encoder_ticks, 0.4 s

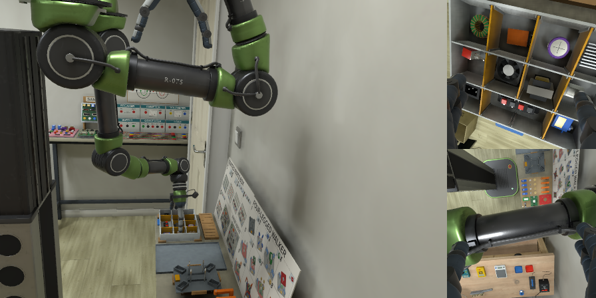R joints -4 76 129 -3 115 2, 274 -202 1619, 0 0 -100, 100 0 0, 126, tips 0 -75 146, 12 74 147, -12 74 147. L joints 40 -3 82 23 -93 57, 351 423 857, -4 22 -97, 15 -96 -22, 126, tips 0 75 146, 12 -74 146, -12 -74 147. Torso joints 829. Base. Camera 235 -981 1625, 20 93 -30, 98 -18 8
2003,2912,3518,2016,3355,2069,126,0,-75,146,12,74,147,-12,74,147,2499,2013,2980,2311,987,2701,126,0,75,146,12,-74,146,-12,-74,147,829,0,0,2048

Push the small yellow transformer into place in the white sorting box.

2002,2912,3518,2016,3355,2070,126,0,-75,146,12,74,147,-12,74,147,2536,2033,2994,2290,922,2636,126,0,75,146,12,-74,147,-12,-74,147,829,0,0,2048
